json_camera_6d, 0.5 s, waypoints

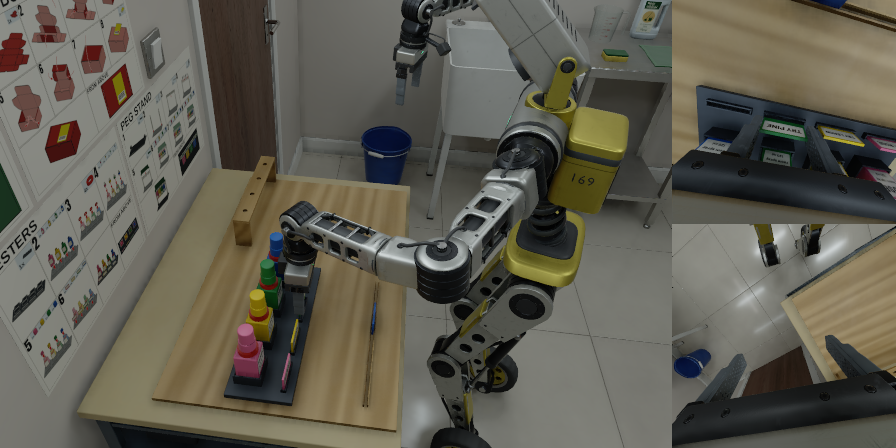R 187 -346 1367, -2 77 64, -43 57 -70, 110. L -71 154 1114, -2 77 64, -13 63 -76, 59. Base. Camera 899, 2 -77 -64
{"right": {"position": [0.187, -0.346, 1.367], "rotation": [0.901, 0.292, -0.320, -0.433, 0.569, -0.699], "gripper": 0.110}, "left": {"position": [-0.071, 0.154, 1.114], "rotation": [0.992, 0.098, -0.084, -0.127, 0.635, -0.762], "gripper": 0.059}, "base": [0.000, 0.000, 0.000]}

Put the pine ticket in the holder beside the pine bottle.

{"right": {"position": [0.187, -0.346, 1.367], "rotation": [0.901, 0.292, -0.320, -0.433, 0.569, -0.699], "gripper": 0.110}, "left": {"position": [-0.070, 0.163, 1.120], "rotation": [0.991, 0.100, -0.088, -0.131, 0.629, -0.766], "gripper": 0.049}, "base": [0.000, 0.000, 0.000]}
